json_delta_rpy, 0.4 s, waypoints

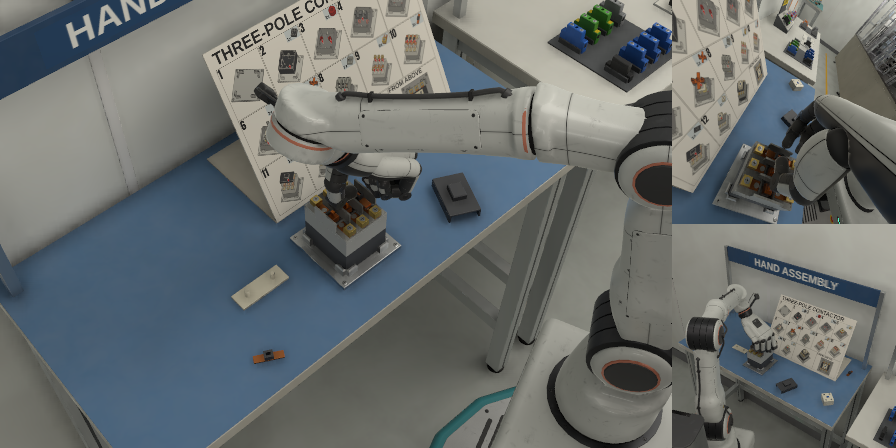R 501 -59 108, 10 0 -100, -44 -89 -4, 7, tips 24 47 155, 26 87 157, 9 62 102, -14 57 90, -31 56 81. Base. Camera 148 713 1115, 28 -55 -79, -89 -45 0

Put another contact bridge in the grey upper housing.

{"arm": {"position": {"x": -8.9, "y": 5.1, "z": 16.0}, "rotation": {"roll": 0.1, "pitch": 5.1, "yaw": 0.1}, "thumb": {"thumb_x": 0.0, "thumb_y": -0.4, "thumb_z": 0.0}, "index": {"index_x": 0.1, "index_y": 0.5, "index_z": 0.0}, "middle": {"middle_x": 0.0, "middle_y": -0.2, "middle_z": 3.1}, "ring": {"ring_x": 0.0, "ring_y": -0.1, "ring_z": 3.6}, "little": {"little_x": 0.9, "little_y": -0.2, "little_z": 2.8}}, "base": {"forward": 0.0, "left": 0.1, "turn_left": 0.0}}
